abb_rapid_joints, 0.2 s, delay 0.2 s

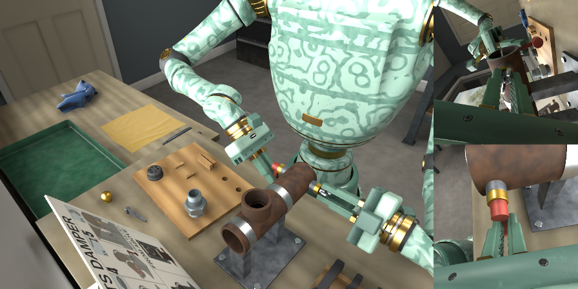R joints 57 35 -76 115 83 -54 -3, 384 32 94, 3 75 -66, 100 -4 0, 7. L joints 11 13 10 96 149 -125 23, 390 158 130, -5 -100 0, 54 -3 -84, 14. Torso joints 320. Base. Camera 847 306 609, -56 -55 -62, -67 74 -5
T_ROB_R: MoveAbsJ [57.1,34.8,-75.9,115.3,83.3,-54.5,-3.0], vmax, fine, tool0;
T_ROB_R: g_MoveTo 7.4;
T_ROB_L: MoveAbsJ [11.2,13.4,9.8,96.1,149.4,-125.5,23.5], vmax, fine, tool0;
T_ROB_L: g_MoveTo 13.9;
Set_torso [319.9];
Set_base [0.0,0.0,0.0];

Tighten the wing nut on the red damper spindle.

T_ROB_R: MoveAbsJ [57.2,34.5,-76.1,115.2,83.1,-54.8,-2.7], vmax, fine, tool0;
T_ROB_R: g_MoveTo 0.4;
T_ROB_L: MoveAbsJ [11.4,12.0,10.9,96.2,149.7,-127.7,19.0], vmax, fine, tool0;
T_ROB_L: g_MoveTo 0.0;
Set_base [0.2,0.0,0.0];
